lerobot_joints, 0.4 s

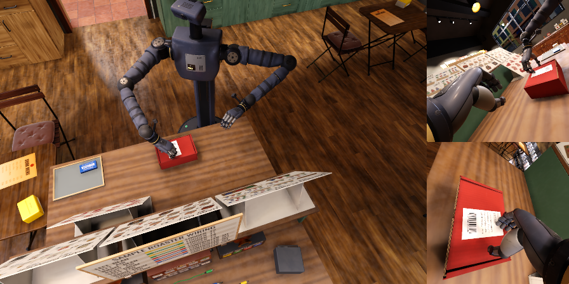R joints 81 28 -100 66 117 -54 -61, 603 -99 93, 2 -8 -100, 4 100 -8, 54, tips 15 13 125, 21 82 125, 4 82 125, -13 82 122, -27 84 109. L joints 19 89 -61 133 -82 -26 146, 427 221 192, 58 -41 -70, -58 40 -71, 19, tips 15 -29 125, 21 -64 126, 4 -64 126, -12 -64 121, -27 -67 109. Torso joints 728. Base. Camera 1361 308 1382, -56 -9 -82, -15 99 -1
{"right_j1.pos": 81.3, "right_j2.pos": 27.8, "right_j3.pos": -99.7, "right_j4.pos": 66.2, "right_j5.pos": 116.8, "right_j6.pos": -54.3, "right_j7.pos": -61.5, "right_grip.pos": 57, "right_thumb_x.pos": 15.0, "right_thumb_y.pos": 12.6, "right_thumb_z.pos": 124.6, "right_index_x.pos": 20.8, "right_index_y.pos": 82.5, "right_index_z.pos": 125.3, "right_middle_x.pos": 3.8, "right_middle_y.pos": 81.5, "right_middle_z.pos": 125.1, "right_ring_x.pos": -12.5, "right_ring_y.pos": 82.4, "right_ring_z.pos": 121.6, "right_little_x.pos": -27.0, "right_little_y.pos": 84.3, "right_little_z.pos": 109.2, "left_j1.pos": 19.0, "left_j2.pos": 89.4, "left_j3.pos": -60.7, "left_j4.pos": 133.2, "left_j5.pos": -81.7, "left_j6.pos": -26.0, "left_j7.pos": 145.5, "left_grip.pos": 20, "left_thumb_x.pos": 15.2, "left_thumb_y.pos": -29.4, "left_thumb_z.pos": 124.6, "left_index_x.pos": 21.0, "left_index_y.pos": -63.6, "left_index_z.pos": 125.5, "left_middle_x.pos": 4.3, "left_middle_y.pos": -64.0, "left_middle_z.pos": 125.7, "left_ring_x.pos": -12.2, "left_ring_y.pos": -64.3, "left_ring_z.pos": 121.5, "left_little_x.pos": -27.2, "left_little_y.pos": -66.6, "left_little_z.pos": 109.1, "t1.pos": 728.4, "forward.pos": 0.0, "left.pos": 0.0, "turn_left.pos": 0.0}

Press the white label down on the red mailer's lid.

{"right_j1.pos": 84.7, "right_j2.pos": 32.9, "right_j3.pos": -102.8, "right_j4.pos": 75.9, "right_j5.pos": 115.0, "right_j6.pos": -52.2, "right_j7.pos": -56.0, "right_grip.pos": 56, "right_thumb_x.pos": 14.6, "right_thumb_y.pos": 12.4, "right_thumb_z.pos": 124.6, "right_index_x.pos": 21.0, "right_index_y.pos": 81.1, "right_index_z.pos": 125.6, "right_middle_x.pos": 3.8, "right_middle_y.pos": 81.3, "right_middle_z.pos": 125.3, "right_ring_x.pos": -12.5, "right_ring_y.pos": 82.2, "right_ring_z.pos": 121.6, "right_little_x.pos": -27.1, "right_little_y.pos": 84.3, "right_little_z.pos": 109.2, "left_j1.pos": 19.1, "left_j2.pos": 89.5, "left_j3.pos": -60.6, "left_j4.pos": 133.3, "left_j5.pos": -81.3, "left_j6.pos": -25.9, "left_j7.pos": 145.2, "left_grip.pos": 62, "left_thumb_x.pos": 15.2, "left_thumb_y.pos": -9.4, "left_thumb_z.pos": 124.7, "left_index_x.pos": 21.0, "left_index_y.pos": -83.6, "left_index_z.pos": 125.5, "left_middle_x.pos": 4.3, "left_middle_y.pos": -84.3, "left_middle_z.pos": 125.7, "left_ring_x.pos": -12.2, "left_ring_y.pos": -84.3, "left_ring_z.pos": 121.5, "left_little_x.pos": -27.3, "left_little_y.pos": -84.8, "left_little_z.pos": 109.3, "t1.pos": 727.6, "forward.pos": 0.0, "left.pos": 0.0, "turn_left.pos": 0.0}
